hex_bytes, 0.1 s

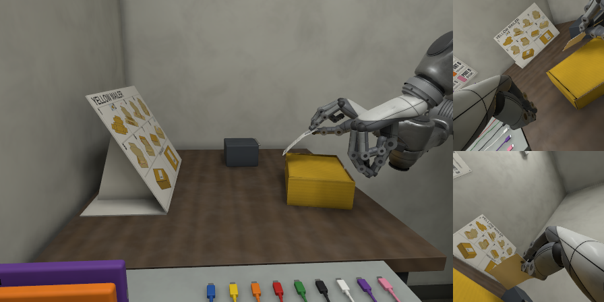R 240 145 801, -81 48 34, -48 -87 8, 0, tips 17 43 134, 26 55 136, 9 53 135, -11 47 60. L 277 181 557, 0 100 0, 99 0 -16, 0, tips 17 -43 134, 26 -53 135, 6 -53 135, -11 -44 65. Base. Camera 315, 0 26 97, 100 -1 0

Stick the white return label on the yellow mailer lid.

7FC7B67FE7F28157B2FFF800800800800800800800800800800800800800800800800800800FFF800800800800800800800800800800800800800800800
